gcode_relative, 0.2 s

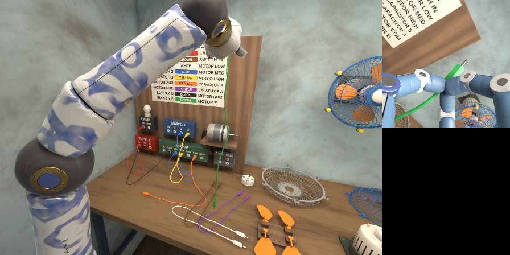R 483 -203 606, 100 1 -9, 5 -86 50, 1, tips 0 -9 133, 6 3 130, -8 6 134. Base. Camera -66 -306 547, 88 35 -33, 37 -93 2

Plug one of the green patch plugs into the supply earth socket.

G91 G1 X-1.7 Y8.2 Z-0.4 A0.0 B0.2 C-0.3 S0.0
